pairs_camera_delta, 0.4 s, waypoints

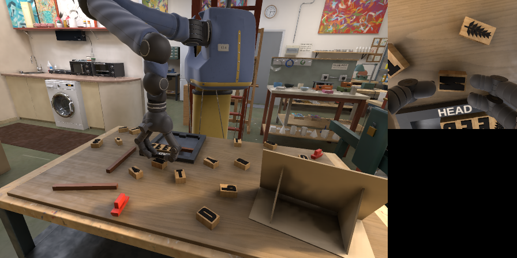R -125 103 664, -3 93 37, -89 -19 42, 47, tips 0 -35 159, 15 34 160, -15 34 160. Base. Camera 1266, 3 -93 -36

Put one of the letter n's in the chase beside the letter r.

position x=+0 y=+2 z=+1 rotation rx=-0.2 ry=+0.1 rz=+0.3 index index_x=+0 index_y=+0 index_z=+0 middle middle_x=+0 middle_y=-1 middle_z=+0 | base forward=+0 left=+0 turn_left=+0.0
